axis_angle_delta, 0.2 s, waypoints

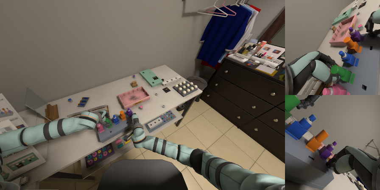R 439 61 53, 57 10 -82, 80 14 58, 0, tips 12 40 102, 20 39 105, 6 43 106. L 392 238 107, 0 0 -100, -100 -5 0, 19, tips 12 -22 105, 21 -54 106, 5 -54 105. Base. Head 0 45. Camera 91 1 672, 68 0 -73, 0 -100 0

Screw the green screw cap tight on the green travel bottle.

right position: 0.1 -0.1 -0.4; rotation: -0.33 0.94 -0.05 0.3; thumb: 0.1 0.0 0.0; index: -0.1 -0.3 -0.1; middle: -0.1 -0.5 -0.2
left position: 0.0 0.0 -0.1; rotation: -0.02 0.00 -1.00 16.7; gripper: 0.5; thumb: 0.2 -1.4 -0.4; index: -0.2 0.9 -0.3; middle: 0.0 0.5 -0.2
base: 0.0 0.0 0.0
